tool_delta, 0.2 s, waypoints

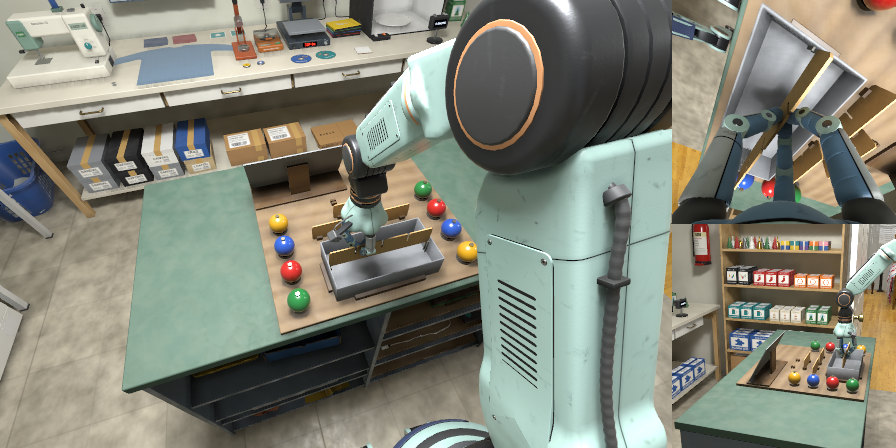R 60 576 420, 2 100 -4, -30 4 95, 0, tips 0 -10 147, 6 5 146, -6 4 146. Base. Camera 1536, 0 76 65, 100 0 0

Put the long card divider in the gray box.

R500500503500500500499t500511494i488492492m512492491 B500500500
